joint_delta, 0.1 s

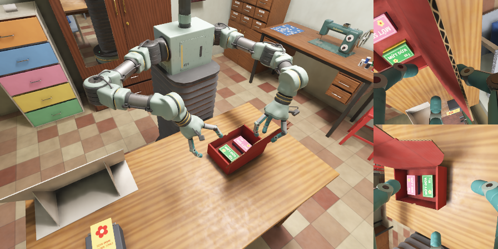R joints 97 60 -95 104 -93 67 -34, 536 -230 253, 27 50 -82, -48 -67 -57, 112, tips 0 -64 147, 55 32 146, -55 32 147. L joints 91 9 -78 54 -116 98 22, 650 -10 264, 10 -34 -94, 99 13 6, 59, tips 0 38 146, 33 -18 146, -32 -19 146. Torso joints 383. Base. Camera 926 -585 876, -58 39 -71, 55 83 1

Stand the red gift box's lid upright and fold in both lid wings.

R501498500501498500504501t500500500i500500500m500500500 L499504500506500500502500t500501500i500500500m500500500 B500500500
